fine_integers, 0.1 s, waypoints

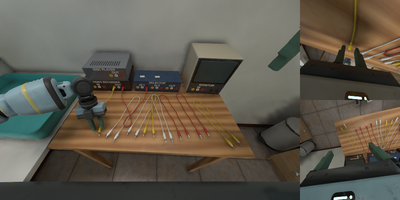R 400 -333 372, 0 0 -100, 0 100 0, 110. L 422 251 29, -40 -8 -91, 19 -98 0, 28. Base. Head 0 49. Camera 201 0 482, 66 0 -75, 0 -100 0
40040,-33348,37176,-7,31404,-3,11000,42190,25145,2872,30213,2961,-6457,2824,0,0,0,-3,8515

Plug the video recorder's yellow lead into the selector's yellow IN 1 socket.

40057,-33360,37167,0,31407,15,11000,42176,25144,1609,30170,3160,-6415,2824,17,29,-2,-41,8502
